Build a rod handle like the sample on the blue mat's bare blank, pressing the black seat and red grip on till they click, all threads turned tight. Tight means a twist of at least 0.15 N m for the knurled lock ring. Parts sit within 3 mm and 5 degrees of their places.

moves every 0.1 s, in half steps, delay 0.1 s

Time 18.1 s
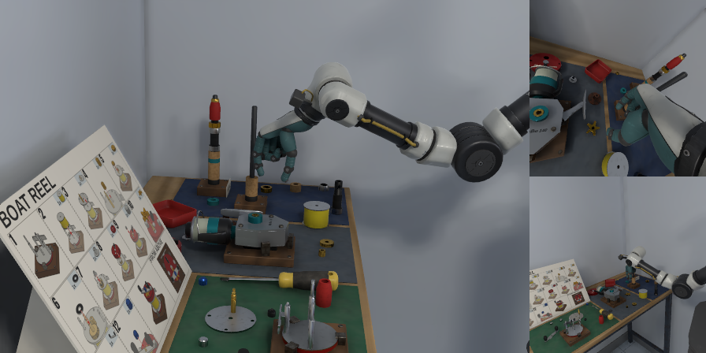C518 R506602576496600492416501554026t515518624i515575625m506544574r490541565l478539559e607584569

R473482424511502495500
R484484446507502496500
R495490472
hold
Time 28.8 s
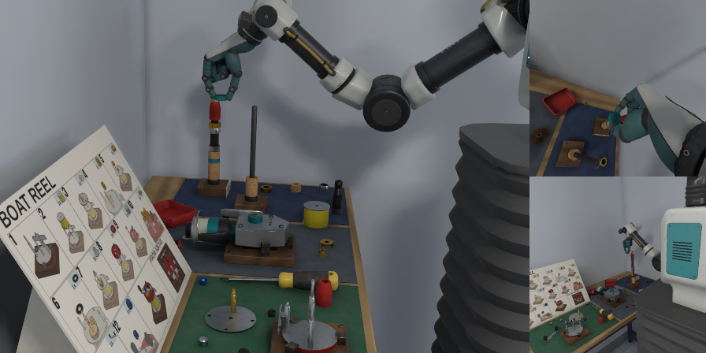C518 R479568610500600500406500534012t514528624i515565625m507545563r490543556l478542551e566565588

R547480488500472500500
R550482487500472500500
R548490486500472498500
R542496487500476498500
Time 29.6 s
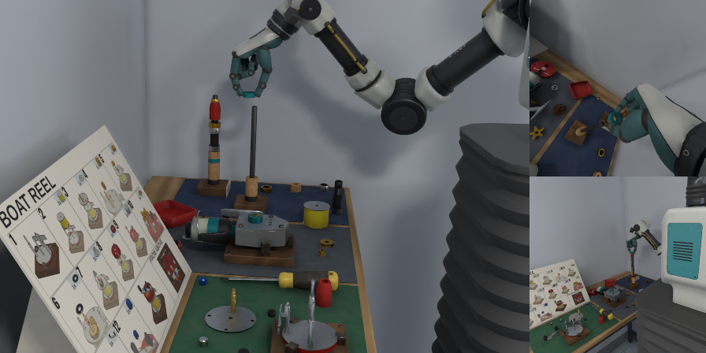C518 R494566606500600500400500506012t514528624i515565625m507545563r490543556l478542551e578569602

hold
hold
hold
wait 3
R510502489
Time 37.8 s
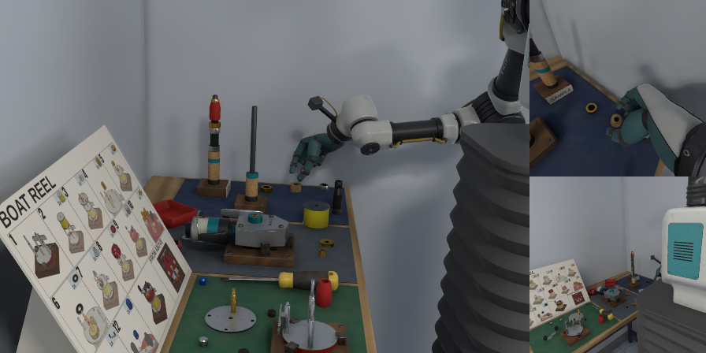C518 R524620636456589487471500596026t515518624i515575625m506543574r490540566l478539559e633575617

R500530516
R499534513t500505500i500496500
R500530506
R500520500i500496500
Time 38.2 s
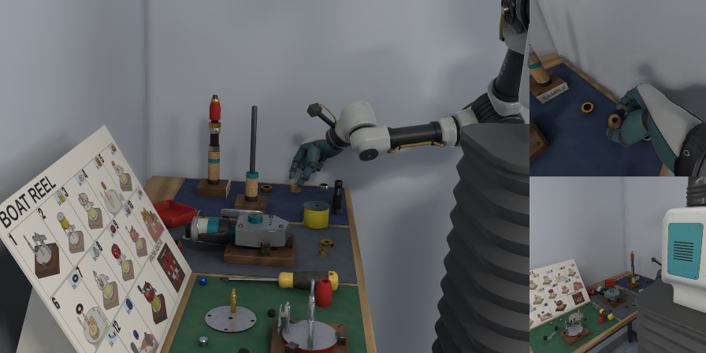C518 R524625639456589487471500596025t515520624i515575625m506543574r490540566l478539559e633576615

Rt500503500i500496500
Rt500503500i500496500
Rt500503500i500496500
R500498498t500504500i500495500
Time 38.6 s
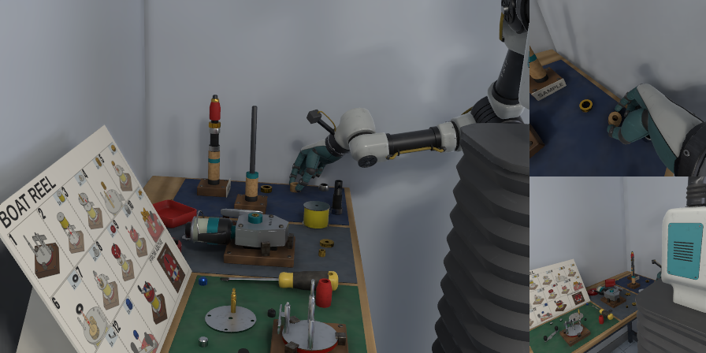C518 R524628639456589487471500596017t515524624i515570625m506543574r490540566l478539559e632578614

Ri500495500
Rt500504500i500495500
Rt500503499i500496499
Rt501508498i501492498m500500497r500500498l501500498
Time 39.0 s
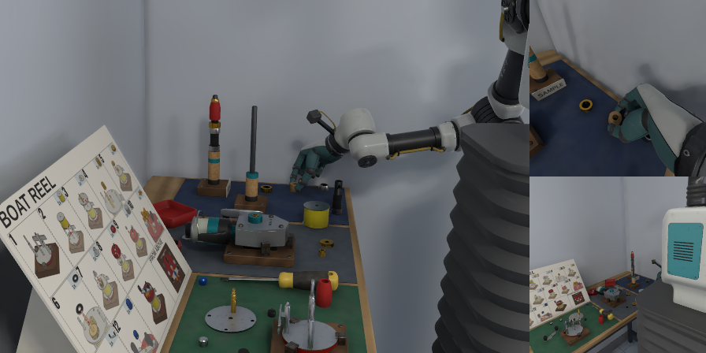C518 R524628639456589487471500596013t515527624i515566626m506543574r490540566l478539559e632578614

Rt501512496i502488496r500500497
Rm500500497r500500497l501501497
R500494498t500513497i501487496m500500497r500500497
R497484495t501513497i501488497m500500497r500500497l501500498
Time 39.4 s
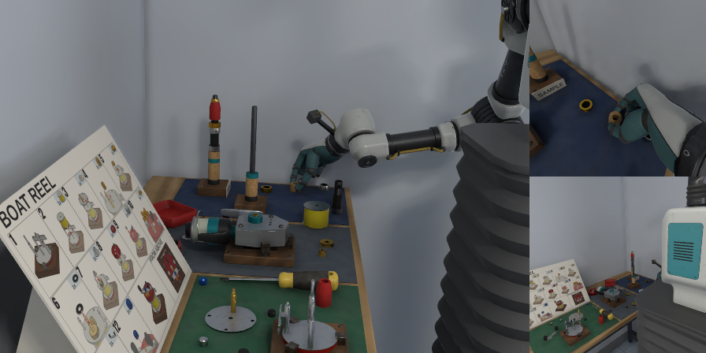C518 R524628639456589487471500596011t515528624i516565625m506544571r490540563l479539557e632578614

R493468487m500500497r500500497l500500498
R485446473500496500500
R476428463500494500500m500500497r500501497l500500498
R470414456500492500500
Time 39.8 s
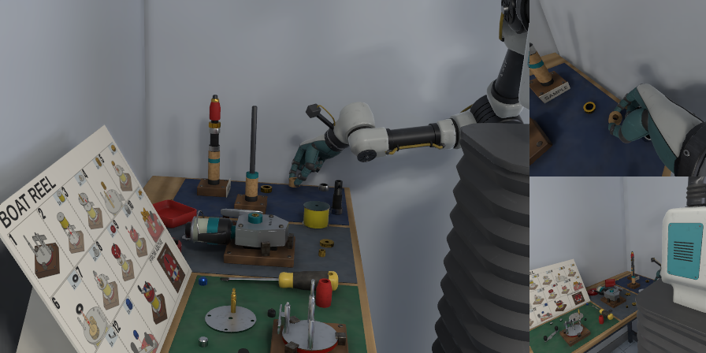C518 R522623637456589486470500595011t515528624i515565625m506544568r490540560l479540554e632577615

R467406457500492500500m500500497r500501498l500501498
R468398465500492498500
R470396472500494498500
R472392478502494500500m500501499r500501499l500501499
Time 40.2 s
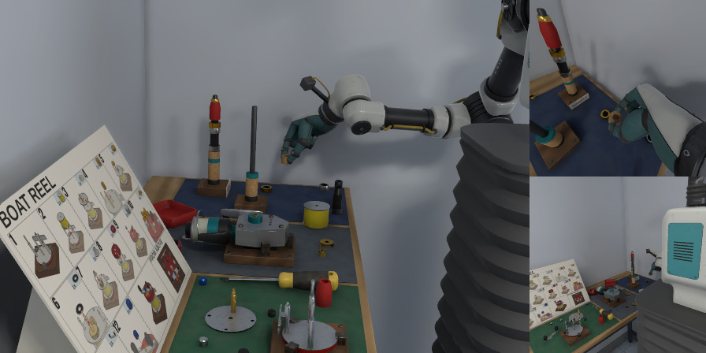C518 R517608630457589484466500594011t515528624i515565625m506544564r490541558l478540552e626576617

R472392480500492500500
R473392482500490500500
R470394481500488500500r499501499
R469400475500482500500
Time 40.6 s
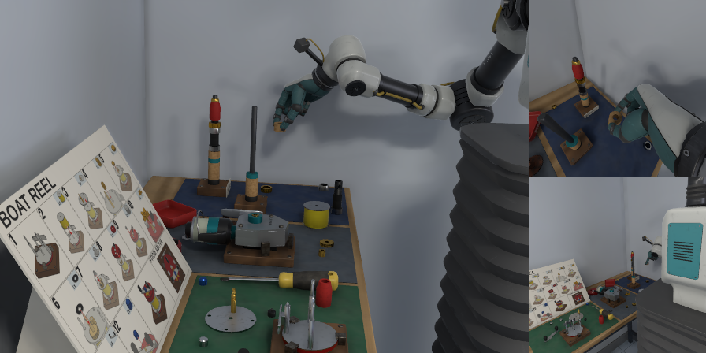C518 R511585625458589482460500592012t515528624i515565625m506545563r490542556l478542551e617570623

R465410468500474500500
R465432459500468500500
R468460454500466500500
R469482452500466500500
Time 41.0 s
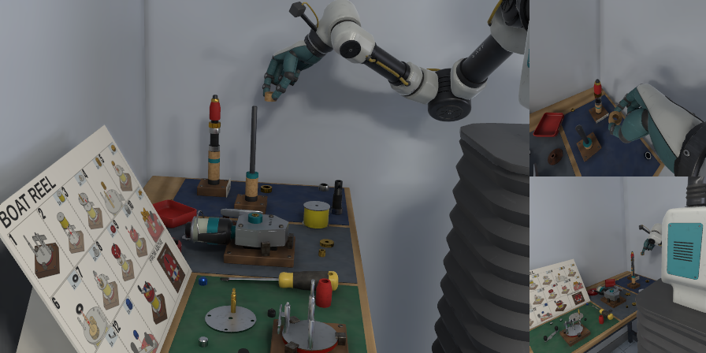C518 R505568620462589476446500584012t515528624i515565625m506545563r489543556l478542551e606566624

R471492451500468502500
R477494458500474502500
R486492470500484500500
R494492483500492500500
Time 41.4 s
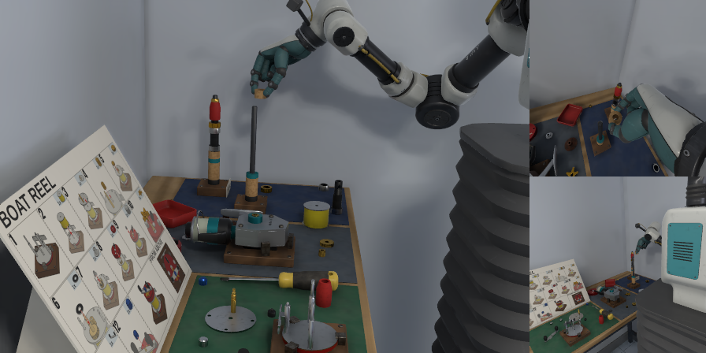C518 R500566610468589468429500571012t515528624i515565625m506545563r489543556l478542551e599570618

R498494492
hold
hold
hold
hold
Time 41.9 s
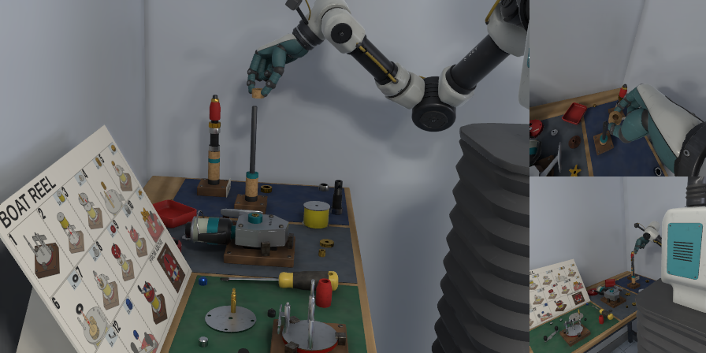C518 R499565609469589467427500568012t515528624i515565625m506545563r489543556l478542551e597570616

R501498498
R504498499
hold
R501496498
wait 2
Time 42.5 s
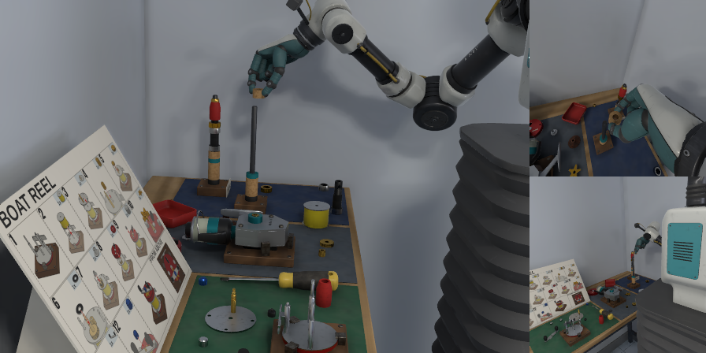C518 R499565609469589467427500568012t515528624i515565625m506545563r489543556l478542551e598570617

hold
hold
hold
R497502486
R492506475t503512497
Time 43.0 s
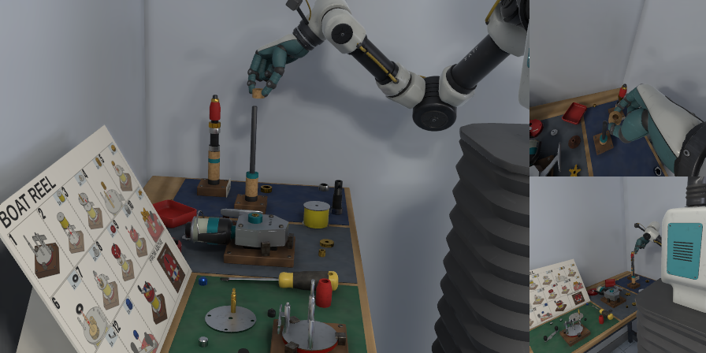C518 R499565609469589467427500568012t515528624i515565625m506545563r489543556l478542551e597570617

R491512471
R492512475
R497516486
R499516494
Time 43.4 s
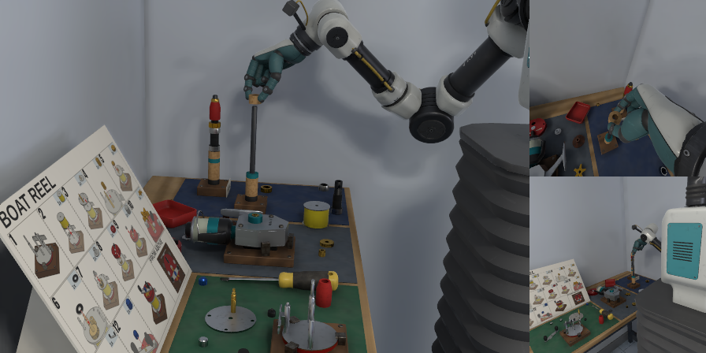C518 R497567605469589467427500568012t516528624i515565625m506545563r489543556l478542551e594575608

R502522500
R501528498
R501540498
R501550496
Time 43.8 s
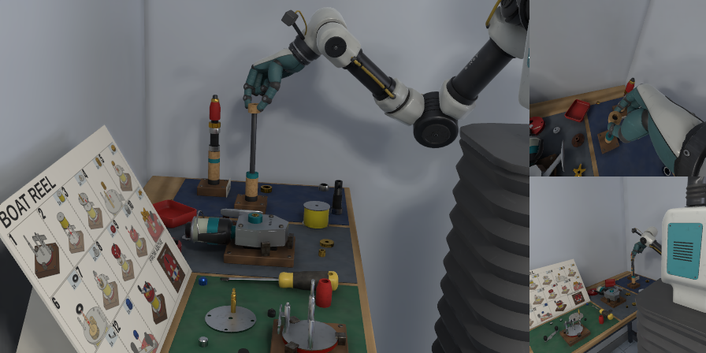C518 R497573604469589467427500568012t516528624i515565625m506545563r489543556l478542551e596577607

R501562498t500512497
R501568498
R501570498
R501570498
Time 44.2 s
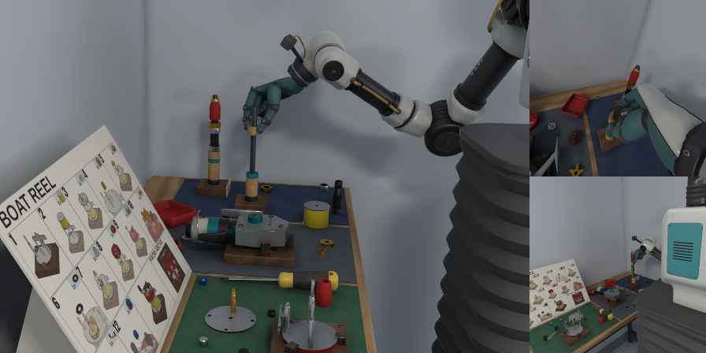C518 R497584604469589467427500568012t516528624i515565625m506545563r489543556l478542551e601581604

R501572498
R501568498
R501560498
R501546498
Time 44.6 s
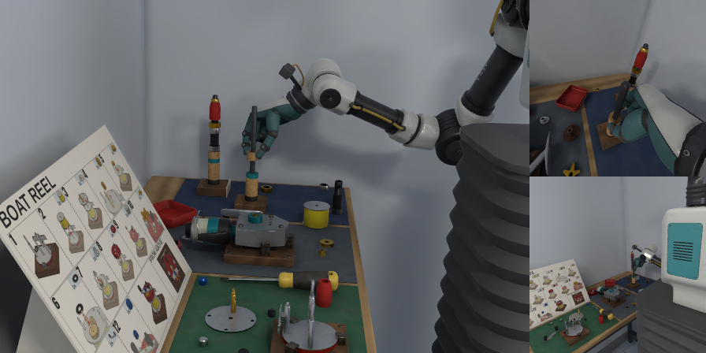C518 R497599604469589467427500568012t515528624i515565625m506545563r489543556l478542551e606585599

R501532498
R500520498
R500508498
hold
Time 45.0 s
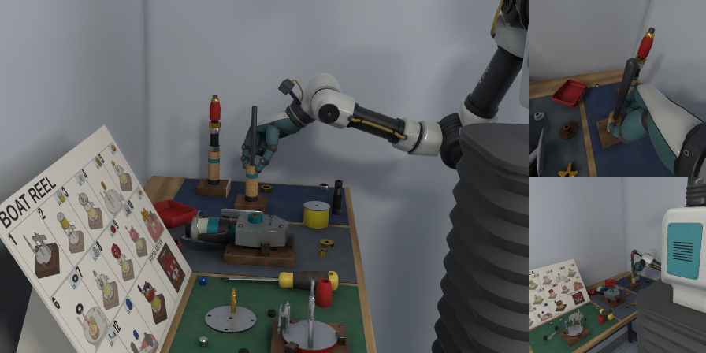C518 R497607604469589467427500568012t515528624i515565625m506545563r489543556l478542551e608586597

hold
R501498498t501506499i501493498
R501496498t500499500i500499500
Rt500498500i500502500
R502496500t500496500i500504500
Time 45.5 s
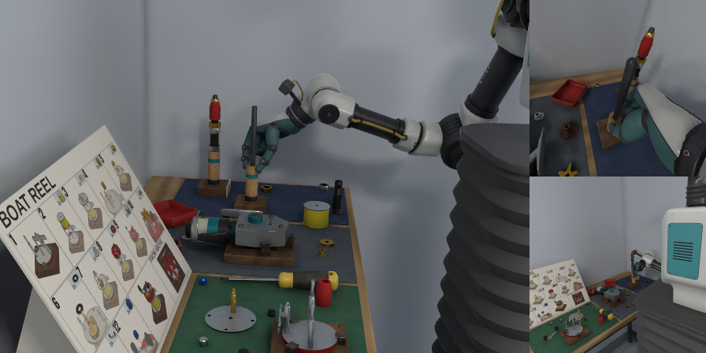C518 R497607604469589467427500568013t515527624i515565626m506545563r489543556l478542551e608586597

R510492508t500491500i500510500m500500502r500499502l500499501
R521486519t500493500m500500506r501497503l500499503
R527484526i500505500m500498507r500498506
R525484525m500499507r500499504l501499506
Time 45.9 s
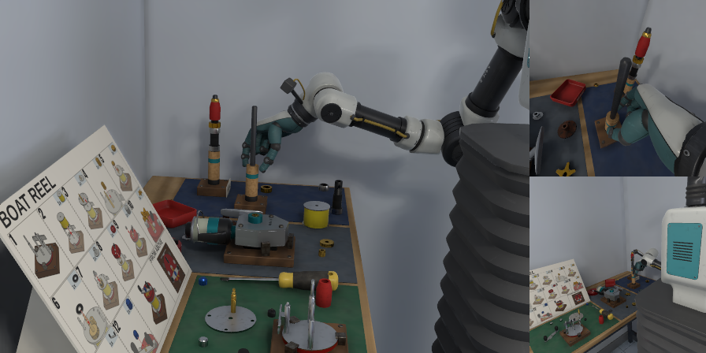C518 R499606606469589467427500568025t515520624i515575626m506544566r490541558l478541552e610585600

R516488515m500500505r500500503
Rr500500502l500500503
Rr500500502l500500502
Rm500500501r500500502
